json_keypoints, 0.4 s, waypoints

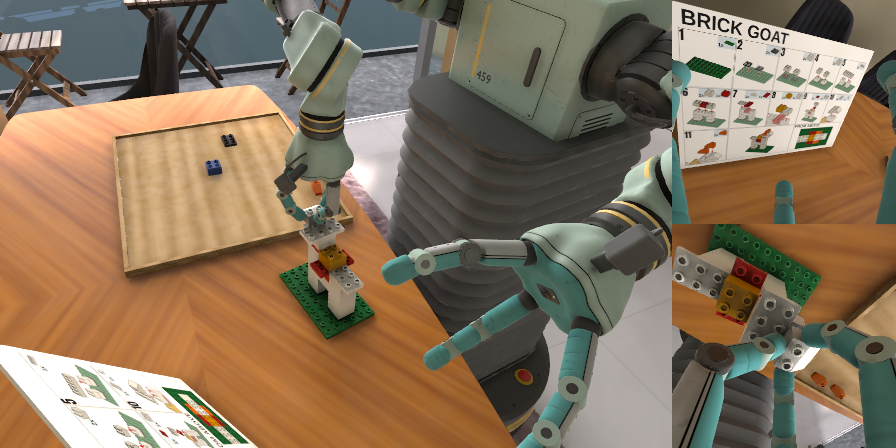R 475 39 903, 1 -5 -100, 8 -100 5, 22, tips 0 -7 145, 21 12 146, -22 13 146. L 539 399 1049, 92 -2 -39, 30 -57 76, 142, tips 0 82 147, 71 -41 147, -71 -41 147. Base. Camera 718 524 1345, -38 -66 -65, -88 47 4
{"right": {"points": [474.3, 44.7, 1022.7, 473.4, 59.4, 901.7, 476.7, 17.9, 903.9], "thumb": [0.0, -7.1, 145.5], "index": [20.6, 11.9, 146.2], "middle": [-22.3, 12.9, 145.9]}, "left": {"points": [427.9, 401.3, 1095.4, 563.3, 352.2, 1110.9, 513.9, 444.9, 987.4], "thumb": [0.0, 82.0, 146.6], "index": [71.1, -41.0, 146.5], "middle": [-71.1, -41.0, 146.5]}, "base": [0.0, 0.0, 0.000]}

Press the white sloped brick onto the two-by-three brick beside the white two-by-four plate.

{"right": {"points": [474.9, 25.3, 1043.4, 474.6, 32.4, 922.9, 476.6, 6.0, 924.3], "thumb": [0.0, -5.5, 144.7], "index": [10.7, 9.4, 142.4], "middle": [-12.4, 10.4, 143.2]}, "left": {"points": [427.8, 401.3, 1095.4, 563.2, 352.3, 1110.9, 513.8, 444.9, 987.4]}, "base": [0.0, 0.2, 0.000]}
